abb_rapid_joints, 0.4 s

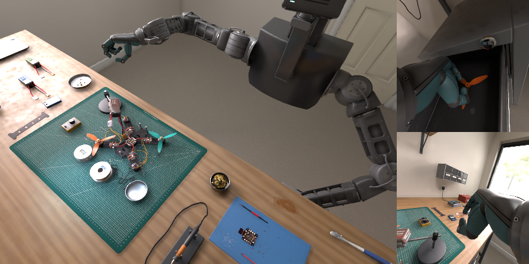R joints 113 107 -93 126 -144 69 -98, 477 -582 1068, 61 -18 -77, 44 -73 52, 5, tips 17 33 107, 18 62 108, 6 43 74, -10 40 66. L joints 48 53 -92 96 -164 65 -70, 494 329 526, 0 0 -100, -79 -61 0, 10, tips 17 -29 107, 17 -65 108, 6 -43 74, -10 -40 66. Torso joints 192. Base. Camera 916 131 1596, -53 -34 -78, -59 81 5
T_ROB_R: MoveAbsJ [112.7,106.5,-92.5,126.0,-144.5,68.6,-97.6], vmax, fine, tool0;
T_ROB_R: g_MoveTo 4.9;
T_ROB_R: Set_thumb [17.4,32.5,106.5];
T_ROB_R: Set_index [17.9,61.5,107.5];
T_ROB_R: Set_middle [6.1,43.3,73.8];
T_ROB_R: Set_ring [-10.2,40.2,66.3];
T_ROB_L: MoveAbsJ [47.8,53.4,-91.9,95.5,-163.8,65.0,-70.1], vmax, fine, tool0;
T_ROB_L: g_MoveTo 10.3;
T_ROB_L: Set_thumb [17.4,-29.0,106.5];
T_ROB_L: Set_index [17.5,-65.3,107.5];
T_ROB_L: Set_middle [6.1,-43.3,74.4];
T_ROB_L: Set_ring [-9.8,-40.3,66.1];
Set_torso [192.4];
Set_base [0.0,0.0,0.0];

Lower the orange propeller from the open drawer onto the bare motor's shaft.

T_ROB_R: MoveAbsJ [112.7,106.5,-92.5,126.0,-144.4,68.6,-97.6], vmax, fine, tool0;
T_ROB_R: g_MoveTo 4.8;
T_ROB_R: Set_thumb [17.3,32.2,105.8];
T_ROB_R: Set_index [17.9,61.2,107.3];
T_ROB_R: Set_middle [6.0,43.3,73.9];
T_ROB_R: Set_ring [-10.2,40.2,66.4];
T_ROB_L: MoveAbsJ [49.7,49.8,-95.9,89.6,-163.6,61.5,-68.5], vmax, fine, tool0;
T_ROB_L: g_MoveTo 10.7;
T_ROB_L: Set_thumb [17.0,-28.4,106.3];
T_ROB_L: Set_index [17.3,-65.3,107.5];
T_ROB_L: Set_middle [6.0,-43.3,74.5];
T_ROB_L: Set_ring [-9.8,-40.2,66.9];
